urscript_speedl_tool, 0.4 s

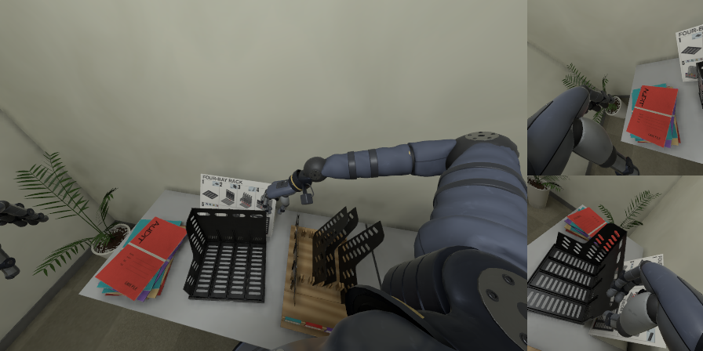R 40 523 376, -3 100 -7, -97 -2 23, 20, tips 15 29 124, 23 64 125, 6 64 125, -10 41 66, -22 40 59. L -461 327 160, 0 100 0, 44 0 -90, 96, tips 15 12 123, 21 -106 124, 4 -106 125, -12 -107 122, -28 -104 102. Base. Head -26 43. Camera 1655, 0 68 73, 100 0 0

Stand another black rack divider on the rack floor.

speedl(in_tool([-0.017, -0.173, 0.085, 0.14, 0.32, 0.03]), a=5) # right
rq_move(204) # right
set_thumb([0.000, 0.000, 0.000]) # right
set_index([0.000, 0.000, 0.000]) # right
set_middle([0.000, 0.000, 0.000]) # right
set_ring([0.000, 0.000, 0.000]) # right
set_little([0.000, 0.000, 0.000]) # right
speedl(in_tool([0.000, 0.000, 0.000, 0.00, 0.00, 0.00]), a=5) # left
rq_move(0) # left
set_thumb([0.000, 0.000, 0.000]) # left
set_index([0.000, 0.000, 0.000]) # left
set_middle([0.000, 0.000, 0.000]) # left
set_ring([0.000, 0.000, 0.000]) # left
set_little([0.000, 0.000, 0.000]) # left
set_base([0.000, 0.000, 0.000])
set_head([0.00, 0.00])
